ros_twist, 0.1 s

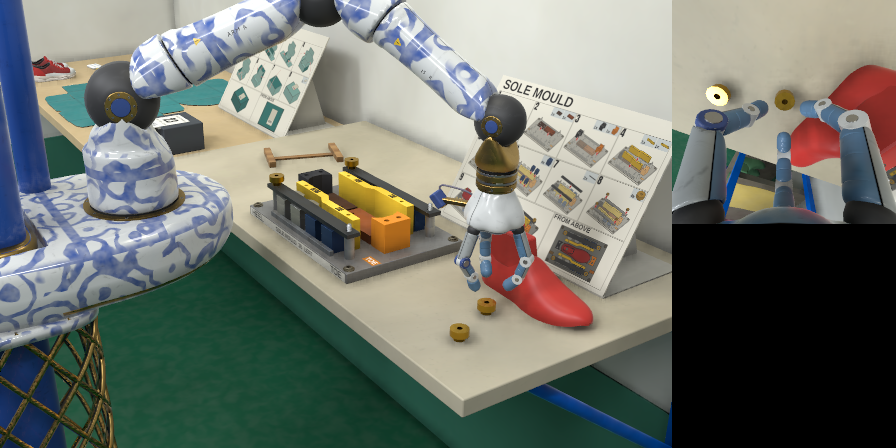R 490 -366 884, 0 1 -100, 100 0 0, 42, tips 0 -29 147, 25 15 146, -25 14 147. Base. Camera -317 -1254 1487, 47 79 -40, 85 -52 -1

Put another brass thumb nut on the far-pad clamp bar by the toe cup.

twist: {linear: {x: -0.002, y: 0.019, z: -0.087}, angular: {x: 0.00, y: 0.00, z: 0.00}}
gripper: {position: 0.042}
thumb: {thumb_x: 0.000, thumb_y: 0.000, thumb_z: 0.000}
index: {index_x: 0.000, index_y: 0.000, index_z: 0.000}
middle: {middle_x: 0.000, middle_y: 0.000, middle_z: 0.000}
cmd_vel: {linear: {x: 0.000, y: 0.000}, angular: {z: 0.00}}
